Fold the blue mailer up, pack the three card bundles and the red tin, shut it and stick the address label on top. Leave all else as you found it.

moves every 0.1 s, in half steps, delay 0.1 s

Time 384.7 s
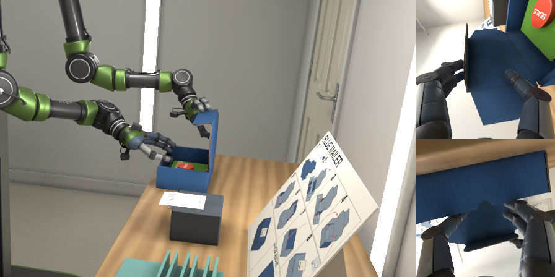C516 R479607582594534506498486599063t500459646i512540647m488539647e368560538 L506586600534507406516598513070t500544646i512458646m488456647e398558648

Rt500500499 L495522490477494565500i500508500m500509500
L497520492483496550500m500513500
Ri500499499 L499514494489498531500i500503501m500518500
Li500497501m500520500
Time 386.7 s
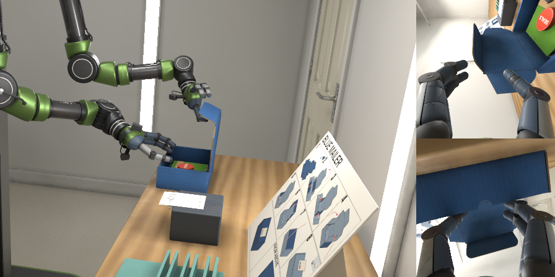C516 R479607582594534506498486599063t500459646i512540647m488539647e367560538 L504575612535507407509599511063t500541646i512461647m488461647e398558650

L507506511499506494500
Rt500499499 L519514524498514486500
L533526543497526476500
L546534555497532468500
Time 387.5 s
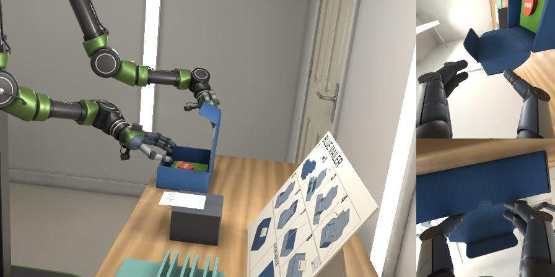C516 R479607582594534506498486599064t500459645i512539647m488539647e367560538 L513582622514498401534594502063t500541646i512461647m488461647e417551657

Rt500500501 L528516483497514476500
L512508466498508486500
Rt500501501 L492502461
L476500462502500496500
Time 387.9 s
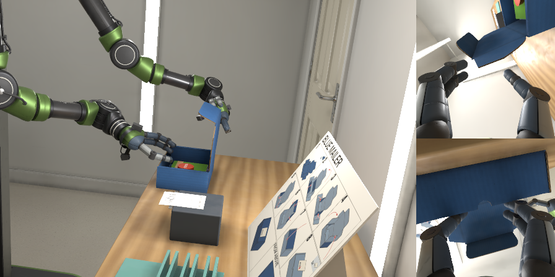C516 R480607582594534506498486599064t500459645i512539647m488539647e367560538 L519585620502493400548588495063t500541646i512461647m488461647e430544659

L455498475502498498500
L440498488502496498500
L433500497502494498500
L432504499504492496500
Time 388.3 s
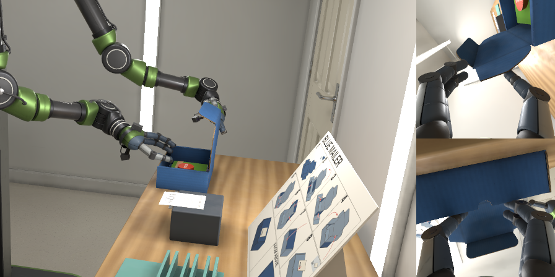C516 R479607582594534506498486599063t500459646i512540647m488539647e367560538 L514585616503494400549587496063t500542646i512461647m488461647e422549656

L433508491503490494500
Rt500500499i500500499 L433508479503488492500t500499499
L440506464505488491500
L450502451505486491500
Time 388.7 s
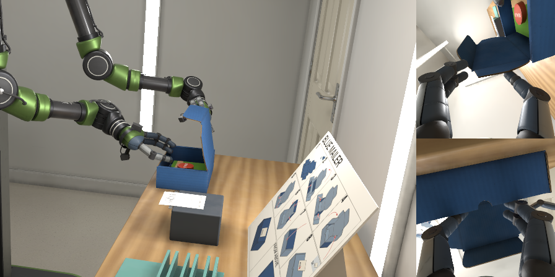C516 R479607582594534506498486599063t500460646i512540647m488539647e367560538 L503586615508497400553585501063t500541646i512461647m488461647e406555653

L465498441505486493500t500499500
Ri500499501 L479494434505486493500
L495492432505486493500
L509492431505486493500
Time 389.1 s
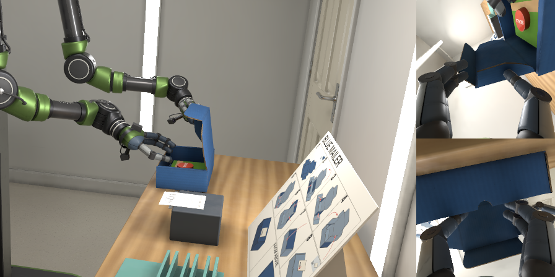C516 R479607582594534506498486599063t500460645i512540646m488539647e367560538 L497586607516500401556582509064t500542645i512461647m488461647e393559649

Rt500499501 L523494435505486493500t500498501
L534494442506488495500
L541496453504492496500
L542498463502494498500
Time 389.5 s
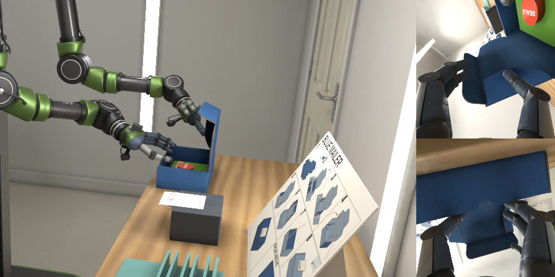C516 R480607582594534506498486599064t500459646i512540647m488539647e368560538 L500585596524503403558580517062t500540646i512461647m488461647e391559647

L530500477
L511498491t500501500
L483498508
L460498524498500500500
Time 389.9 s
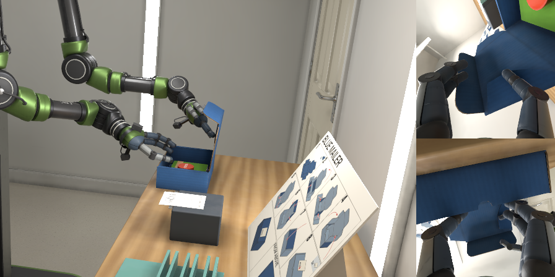C516 R480607582594534506498486599064t500459646i512540647m488539647e368560538 L505585592526503404558579519061t500539646i512461647m488461647e395558647

L453500551496506504500t500502500
L458500573493512507500t500502499
L472500592491516509500t500502499
Rt500500499 L483498598489518509500t500502499
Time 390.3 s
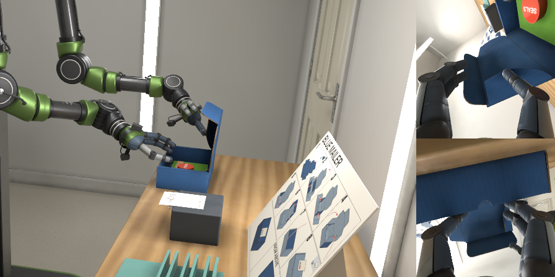C516 R479607582594534506498486599064t500459646i512540647m488539647e368560538 L499585599524502403557581516062t500540646i512461647m488461647e390559648

L481498589493514507500t500501500
L475498569494510505500t500500501
Ri500498500 L478498541
Lt500499500
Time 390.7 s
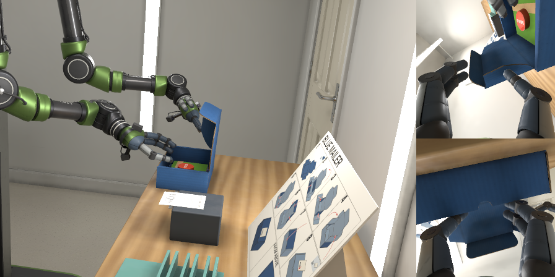C516 R480607582594534506498486599063t500459645i512540647m488539647e368560538 L496585613517498401554584508064t500542645i512461647m488461647e393559650

L494498505
hold
Rt500499501
hold
hold
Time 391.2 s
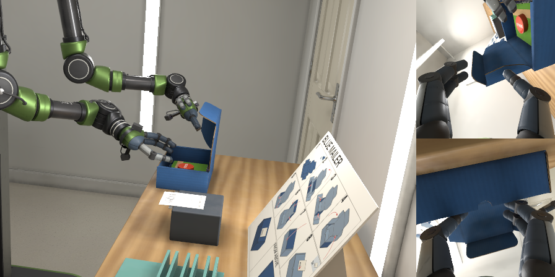C516 R480607582594534506498486599064t500459646i512540647m488539647e368560538 L494585616515498401554584507063t500541645i512461647m488461647e393559651

hold
hold
L500500498
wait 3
R490488499t500501500 L497502488511496505500
R486472498498498502500 L493506475523488508500
R489462493501498508500t500501499 L489514455540478512500
R500460484507498513500i500500501 L482518442552470514500
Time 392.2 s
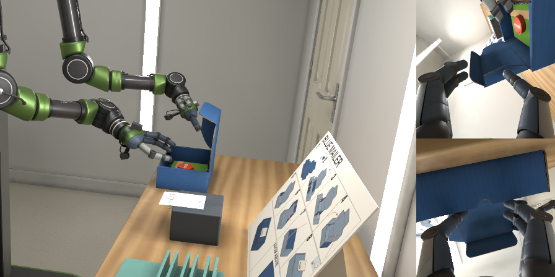C516 R479605582594534506498487599063t500459646i512539647m488539647e367560538 L495586614518503402552585512063t500541645i512461647m488461647e391559650

R519466468517496526500i500501500 L479520434560464512500
R535474452524492538500t500499500 L477520432563460505500
R549476434535484546500 L475520434560458497500
R558476423542478550500 L473520437557458490500
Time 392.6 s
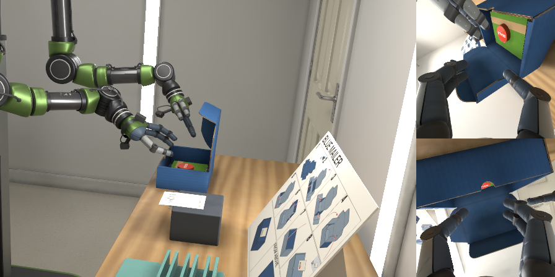C516 R481600577588546511498479598062t500460645i512539647m488539647e364560535 L492590604533535413540579547063t500541645i512461647m488461647e380560647

R559472415547472545500 L471522439552460480500
R559472409550466537500 L467522441549460473500
R552474408553462528500 L464522444546462465500
R550474406555458520500 L460520444544464457500
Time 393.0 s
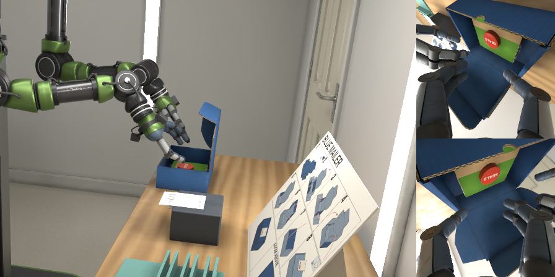C516 R490597565570562537494454588063t500459645i512540647m488539647e367560538 L488595594555556438531556577063t500541645i512461647m488461647e373559650

R546476402558454512500 L456522444541468447500
R544476401561452503500 L454520447538472440500
R542474403566450493500 L461516456530478444500
R542468409569450484500 L470512467521486453500
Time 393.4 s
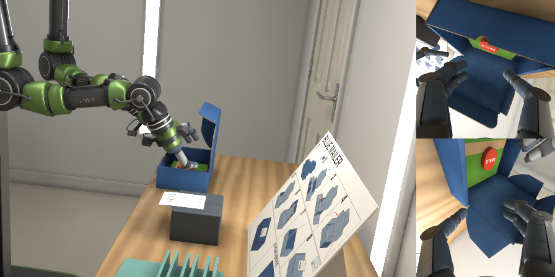C516 R498594550550550571480427565063t500459645i512540647m488539647e382559535 L481599586579550465524527593063t500541645i512461647m488461647e374559652

R544464423568454479500 L484522482511492471500
R548462440562462475500 L495534490
R542466461550474478500 L504542498501500494500
R534474480536482484500 L508542501
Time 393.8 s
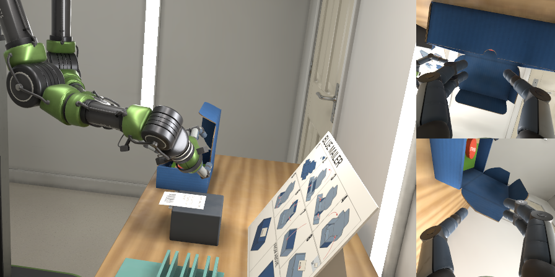C516 R506588537530513595460412525063t500459645i512540647m488539647e403551522 L478603582590535474522513597063t500541645i512461647m488461647e378560649

R521484510523492489500 L506530501
R512490533
R495496545
R478498543
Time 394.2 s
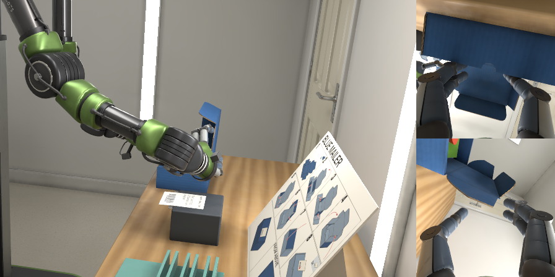C516 R510585536523494597452413506063t500459645i512540647m488539647e414544516 L480607581591533474523513596063t500541645i512460646m488461647e379560647

R459498531498502500500 L496510504
R446498522498504498500
R437500517496506496500
R433504517495508494500
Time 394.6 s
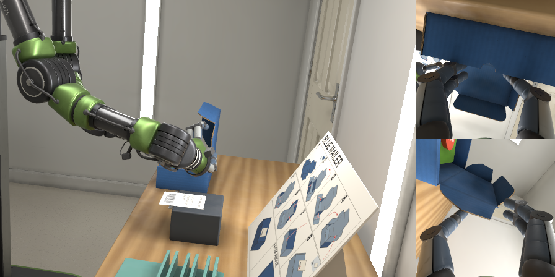C516 R505584541524495597451413508064t500459645i512540647m488539647e406549521 L480607581590534474523514596063t500541645i512460646m488461647e379560647

R436508525495510494500 Lt500501501
R442508537495510494500
R453506549493512495500
R466502560493512493500t500501501
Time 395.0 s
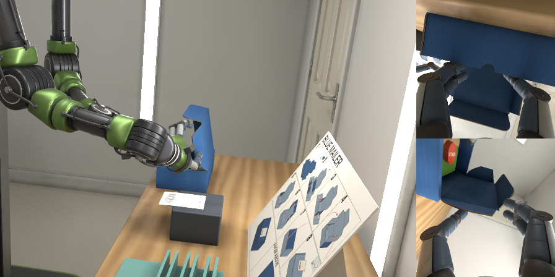C516 R495585545529497596449415513064t500459645i512540647m488539647e392556527 L480607581590534474523514596063t500541646i512460646m488461647e379560647

R483498566493514493500 Li500500501
R497494567493514493500
R511492567493514495500t500502500 Lt500499500
R523490564493514495500 Li500501500
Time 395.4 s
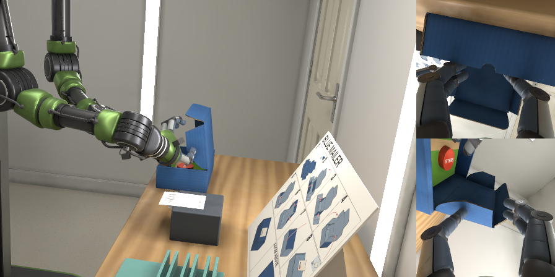C516 R492585554537500593447418521064t500458646i512540647m488539647e381559533 L480607581590534474523514596064t500541646i512460647m488461647e379560647

R536492556493512495500
R543494548494510497500t500502500 Lt500500499
R548496537496508498500t500501500
R547498525498506500500
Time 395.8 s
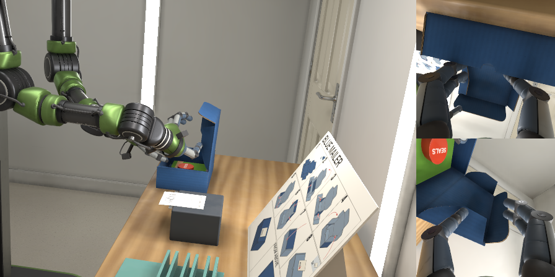C516 R497584563543503590447420529063t500460646i512540647m488539647e379559535 L480607581590534474523514596063t500541646i512460647m488461647e379560647

R534500514
R515500506
R483498496t500499500
R458498484t500498500 Li500502500
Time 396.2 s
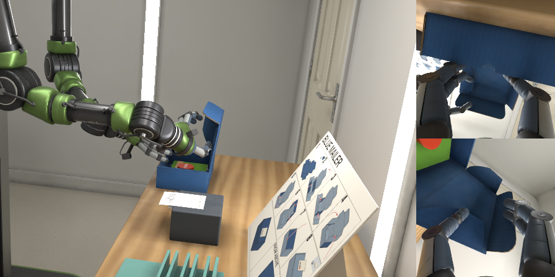C516 R503585566546504589448420531061t500461646i512540647m488539647e383558535 L480607581590534474523514596063t500540645i512460647m488461647e379560647

R444498462504494502500
R443500438509488505500t500498500
R455500416511484507500t500498500
R462500406513484509500t500498500
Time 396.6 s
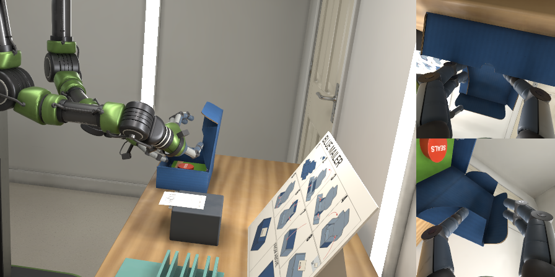C516 R495584561544503590448419528062t500460646i512540647m488539647e378559535 L480607581590534474523514596063t500540645i512460647m488461647e379560647

R463498416511486507500t500499500 Lt500501501
R461498438
R470498465502494502500t500501500
hold
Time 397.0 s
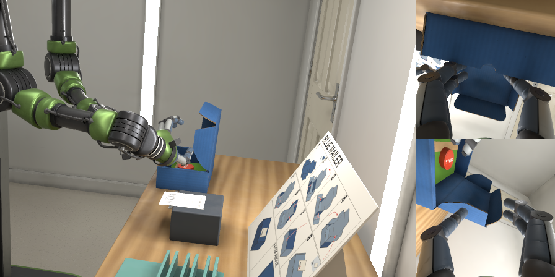C516 R489584547537499593450416519064t500459646i512540647m488539647e381559532 L480607581590534474523514596063t500541646i512460647m488461647e379560647

R493498495
hold
hold
hold
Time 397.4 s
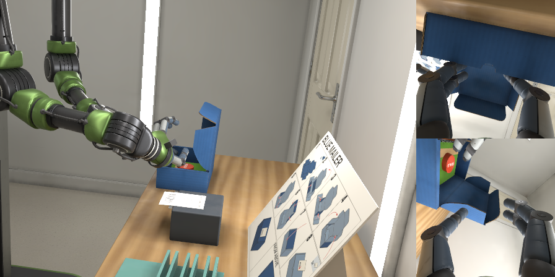C516 R487584545535499594450415518063t500459646i512540647m488539647e380559532 L480607581590534474523514596063t500541646i512460647m488461647e379560647

hold
Lt500500499i500502499
R500500504
hold
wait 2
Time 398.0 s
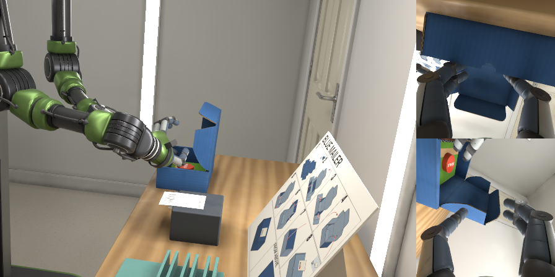C516 R487584545535499594450415518063t500459646i512540647m488539647e381559532 L480607581590534474523514596063t500541645i512461646m488461647e379560647

R516492500496492502500 L490490505i500501501
R536486500493480507500 L486472504
R570474500487466511500 L492446499505500506500
R595466502482454518500 L507422489505498510500
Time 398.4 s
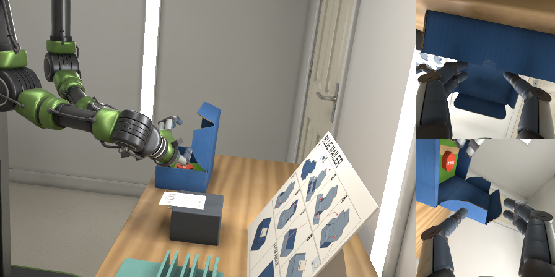C516 R491583545529502596450415517063t500459646i512540647m488539647e384558530 L479605581590535474523513597063t500541645i512461647m488461647e379560648

R611454506475448525500 L522402482506498515500i500499500
R616448516469446532500 L534386476506498519500
R604450533461450534500 L541372471507502525500
R586456553457456533500 L547360471505504528500
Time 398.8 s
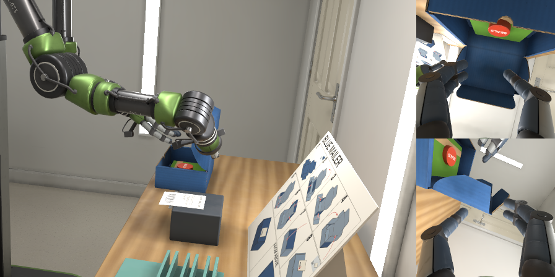C516 R508577547499517599459410515063t500459646i512540647m488539647e415545521 L482589578587544476521512597063t500541645i512461647m488461647e380560646

R552466567457460529500 L549360473503508532500
R522472574462462524500 L552366476501512532500
R496482573472470517500 L556394478499516532500
R483486568483478512500 L560426479495518531500
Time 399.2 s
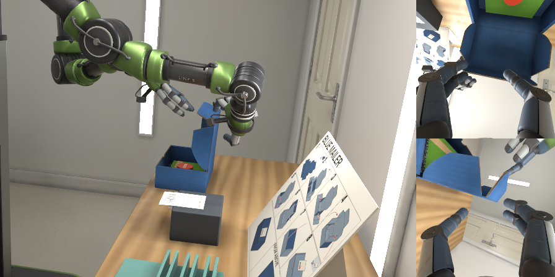C516 R517573557472536589469409527063t500459646i512540647m488539647e441523524 L491567573576559474523514596063t500541645i512461647m488461647e389558635

R477494563493486507500 L559462484493518531500
R478494559498492504500 L553488486491518529500
R483496544 L535512492492514521500
L514526496493508513500
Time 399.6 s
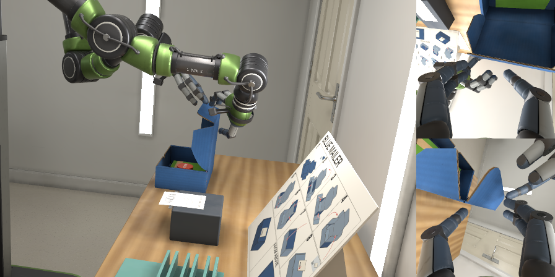C516 R514572567464539585470409529063t500459646i512540647m488539647e443520531 L500561570561570464530522593063t500541645i512461647m488461647e401555627

L496536500497504506500
R494498505 L486540502
R488498503502498498500 L478532502
R478498504502498496500 L470524503500500498500t500500501
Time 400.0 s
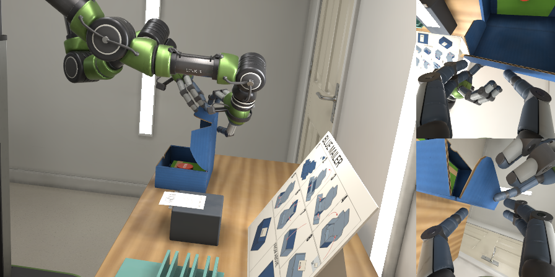C516 R513571569463538585470409529063t500459646i512540647m488539647e442522533 L501567570557572461531525592063t500541645i512461647m488461647e402554627

R463498514499500494500 L452524507497502492500
R446500526495506490500 L431532510496506482500
R432504540493512489500 L411548512493510473500
R423510549491516487500 L401562515490510467500
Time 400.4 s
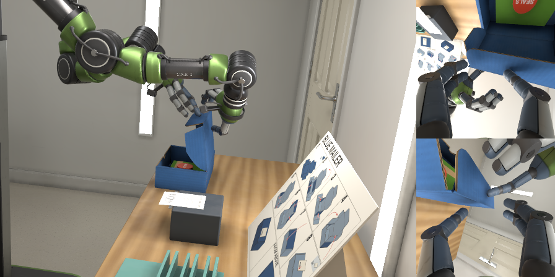C516 R507572571466541585467411530063t500459646i512540647m488539647e436530534 L493571571561568460534524591063t500541646i512461647m488461647e396557632

R419520553491516489500 L403578515490512463500
R421530553489518489500 L413590513490512461500
R431538546491516491500 L431592510492510463500
R441540533491516491500 L449588508492508467500
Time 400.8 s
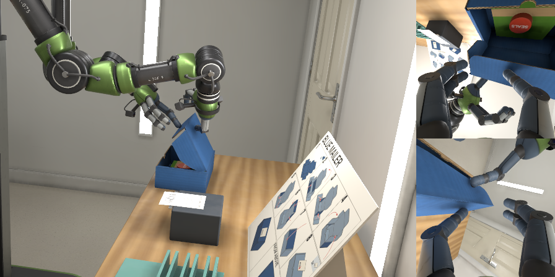C516 R495575580478549584464415540063t500459645i512540647m488539647e418545538 L478583573571552453544519588062t500540646i512461647m488461647e378560648

R456534521493512493500 L466570504493508475500
R469526511495508494500 L480552502496506482500t500501500
R483516506498504496500 L490530499
Rt500499500 Lt500502500
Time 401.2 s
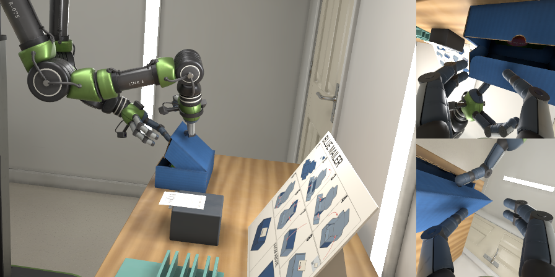C516 R488581583486553584463419545063t500460645i512540647m488539647e405552540 L473594573576540449549515586062t500540646i512461647m488461647e373559657

hold
hold
hold
R487510507492502479500 L500508504500504498500
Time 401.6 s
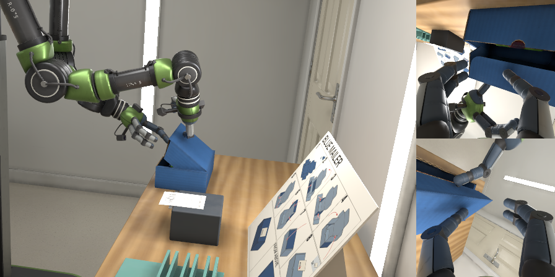C516 R488582584486553583463419546063t500460645i512540647m488539647e404552540 L472595573576539449550515586062t500540646i512461647m488461647e372559657

R477520513482504460500 L499516508498506496500
R469526513482504462500 L497524508497506492500t500502500
R471528509487502475500 L495526507497504492500
R477528507493502491500t500498500 L492528503499502492500t500503500
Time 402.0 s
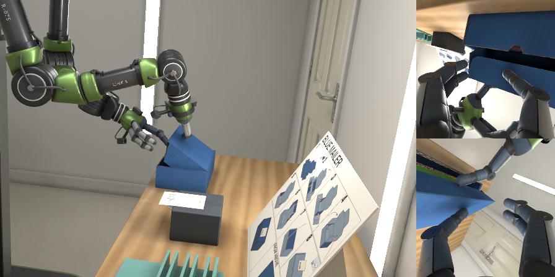C516 R485585585498561579451431553063t500459645i512540647m488539647e395555541 L472598574576537447552514584062t500540645i512461647m488461647e371559658

R480530504494500497500 L494526501499502494500
R484528504494500501500 L492520501t500504500
R484528504494500501500 L490514501
R484526504494500501500 L480504504
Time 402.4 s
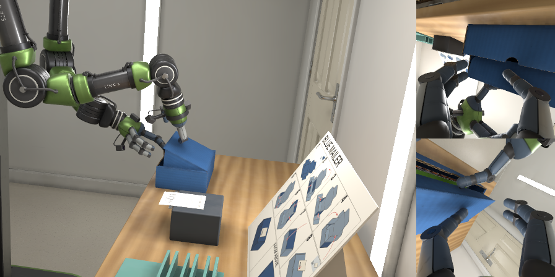C516 R483589586500564577449434555063t500460645i512540647m488539647e390557541 L471603575576535446553514584063t500541645i512461647m488461647e371559659

R486526504492500499500t500498501 L468498505
R486532504492500499500 L455492513
R487538505490500499500 L446486520
R489538505490500497500 L447484530t500499500
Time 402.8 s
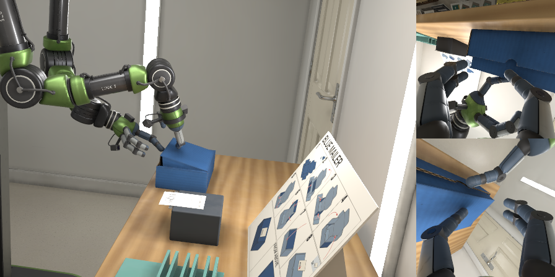C516 R481594586501567574448437558064t500459646i512540647m488539647e387557541 L465603576577535446553513584065t500543645i512461647m488461647e370558661

R490536505488500497500 L455482531t500498500
R492530505488500497500 L470488523
R494522505488500497500
R496514502492500497500 Lt500499500
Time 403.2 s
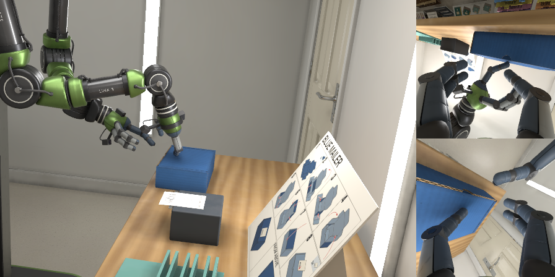C516 R480600587502572569447442562064t500459646i512540647m488539647e385558541 L459600580576535446553513583064t500542645i512461647m488461647e367556669

Rt500499500 L498498500
hold
Rt500498500
Rt500497500
hold
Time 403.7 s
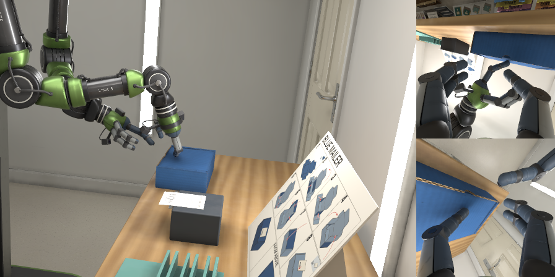C516 R480600587503575567446445564062t500461645i512540647m488539647e385558542 L458600581576535446553513583063t500541645i512461647m488461647e367556670

Rt500496500
hold
R496494500t500508500i500492500m500492500
R496478498502502502500t500512500i500488500m500488500
R497468490504506502500t500512500i500488500m500488500
R497468474508512501500t500512500i500488500m500488500
R496482448516520502500t500502500i500498500m500498500 L504498500500498504500
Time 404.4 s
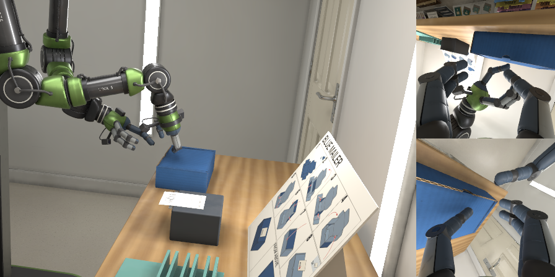C516 R479598587503574567447444564043t500470645i512530647m488530647e385558542 L459600581576535446553513583063t500541645i512461647m488461647e367556670

R493492420526532501500t500506499i500495499m500495499 L518494498497496512500
R492500388536546500500t500501500i500499500m500499500 L540490498497492526500
R487504363544558499500t500505499i500496499m500495499 L562486495492488541500
R483510347548568499500t500502500i500497500m500497500 L582480497490488553500
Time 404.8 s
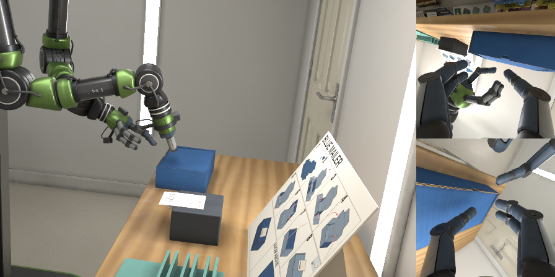C516 R479596575514565575458436564031t500476645i512524646m488524646e378559539 L461600581575539447551517584063t500541645i512461647m488461647e367557668

R481514343550574499500i500498500 L599476499483492564500
R479520345550576499500t500505499i500495499m500496499 L609472504477500569500
R477524348550576497500t500501500i500499500m500499500 L614468508471510570500
R476528352550578497500t500504499i500497499m500497499 L612466514467518568500
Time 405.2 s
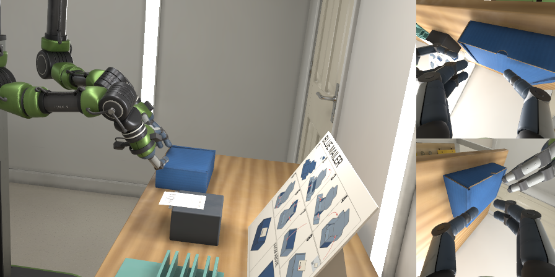C516 R477597550546543578482418555025t500479645i512522646m488521646e365560538 L476598581561558447536539585063t500541645i512461647m488461647e372559654

R476528354550578495500t500497501i500501501m500501501 L609464518463526566500
R474528356549578493500 L599464521460532561500
R474526356549578491500t500497501i500501501 L585464523459534553500
R475524364545574489500 L567466523464530542500
